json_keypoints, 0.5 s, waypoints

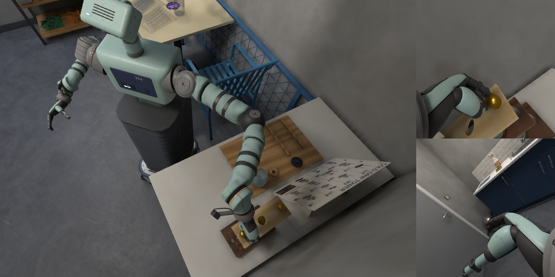R 297 -333 198, 67 73 -10, 69 -67 -27, 81, tips 13 -10 103, 18 89 104, 3 90 105. L 506 609 300, 0 1 -100, -58 -82 -1, 0, tips 3 -39 99, 20 -52 106, 5 -46 103. Base. Camera 628 492 1115, -46 -13 -88, -31 95 3
{"right": {"points": [216.0, -420.3, 210.5, 262.3, -298.7, 211.7, 331.5, -366.3, 184.2], "thumb": [12.6, -10.3, 103.3], "index": [17.8, 89.0, 104.3], "middle": [3.4, 89.6, 105.3]}, "left": {"points": [506.6, 607.7, 419.6, 500.5, 600.6, 299.5, 512.0, 617.0, 299.6], "thumb": [3.1, -39.0, 99.5], "index": [20.2, -52.5, 106.1], "middle": [5.5, -46.5, 103.3]}, "base": [0.0, 0.0, 0.000]}

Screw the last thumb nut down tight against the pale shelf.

{"right": {"points": [216.5, -422.4, 209.2, 262.8, -300.8, 210.7, 331.9, -368.3, 183.0]}, "left": {"points": [508.2, 602.9, 419.3, 491.6, 581.2, 299.2, 523.5, 626.3, 299.4], "thumb": [16.6, -12.9, 104.9], "index": [19.6, -61.8, 104.7], "middle": [5.5, -60.5, 105.3]}, "base": [-0.1, -0.2, -0.001]}
